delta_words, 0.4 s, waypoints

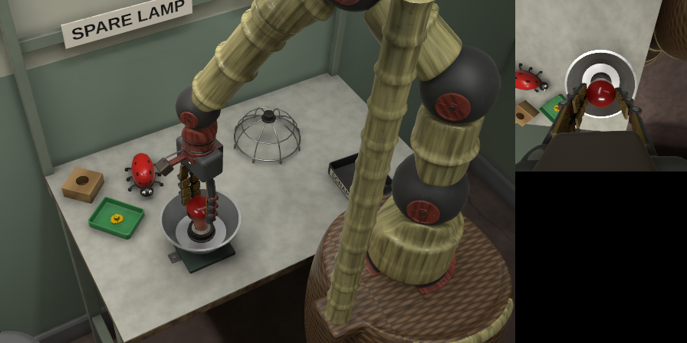R -76 1093 906, -1 100 0, 63 0 -78, 58. Camera 1241, 3 74 68, 100 -4 0

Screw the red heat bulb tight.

R right 0 cw 10 open 15
